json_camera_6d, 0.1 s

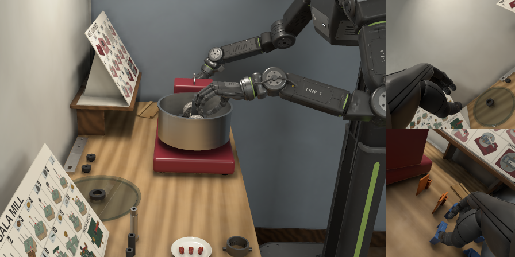R 15 -129 2090, 0 98 21, -97 5 -24, 17, tips 13 19 104, 13 60 105, 5 37 62, -8 34 55, -18 33 50. L 32 -55 1345, -61 73 30, 79 55 27, 22, tips 12 -22 104, 18 -57 106, 3 -57 106, -11 -58 102, -23 -59 92. Base. Camera 795, 5 -91 -40
{"right": {"position": [0.015, -0.129, 2.090], "rotation": [0.242, 0.202, -0.949, -0.970, 0.055, -0.236], "gripper": 0.017, "thumb": [0.013, 0.019, 0.104], "index": [0.013, 0.060, 0.105], "middle": [0.005, 0.037, 0.062], "ring": [-0.008, 0.034, 0.055], "little": [-0.018, 0.033, 0.050]}, "left": {"position": [0.032, -0.055, 1.345], "rotation": [-0.028, -0.402, 0.915, 0.790, 0.552, 0.267], "gripper": 0.022, "thumb": [0.012, -0.022, 0.104], "index": [0.018, -0.057, 0.106], "middle": [0.003, -0.057, 0.106], "ring": [-0.011, -0.058, 0.102], "little": [-0.023, -0.059, 0.092]}, "base": [0.000, 0.000, 0.000]}

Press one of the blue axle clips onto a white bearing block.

{"right": {"position": [0.012, -0.113, 2.097], "rotation": [0.242, 0.205, -0.948, -0.970, 0.055, -0.236], "gripper": 0.012, "thumb": [0.013, 0.023, 0.104], "index": [0.013, 0.057, 0.104], "middle": [0.005, 0.037, 0.063], "ring": [-0.008, 0.034, 0.056], "little": [-0.017, 0.033, 0.050]}, "left": {"position": [0.032, -0.055, 1.344], "rotation": [-0.028, -0.402, 0.915, 0.789, 0.553, 0.267], "gripper": 0.022, "thumb": [0.013, -0.022, 0.104], "index": [0.018, -0.056, 0.106], "middle": [0.003, -0.057, 0.106], "ring": [-0.011, -0.058, 0.102], "little": [-0.023, -0.059, 0.092]}, "base": [0.000, 0.000, 0.000]}
